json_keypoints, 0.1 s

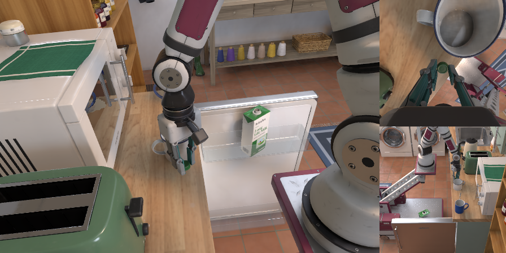R 521 -199 967, 0 0 -100, -86 -51 0, 25. Camera 509 240 1421, -2 -78 -62, -99 8 -7
{"arm": {"points": [521.2, -198.9, 1086.8, 540.9, -187.0, 966.8, 502.0, -210.2, 966.7]}}

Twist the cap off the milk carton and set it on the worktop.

{"arm": {"points": [521.8, -197.3, 1069.3, 531.4, -192.0, 949.4, 513.5, -202.7, 949.3]}}
